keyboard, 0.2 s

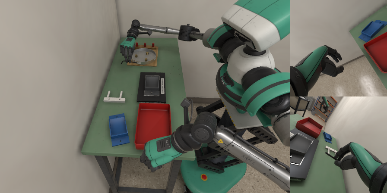R -107 564 872, -13 91 -40, -26 -42 -87, 2, tips 15 39 124, 24 56 126, 7 55 126, -10 42 57, -22 41 52. L 27 526 239, 0 100 -1, 100 0 4, 21, tips 15 -29 124, 24 -65 125, 6 -64 125, -10 -40 66, -22 -39 60. Base. Camera 695, -1 71 71, 100 2 0

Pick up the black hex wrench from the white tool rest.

R> x2 L> x1 B -11 2 -4.6
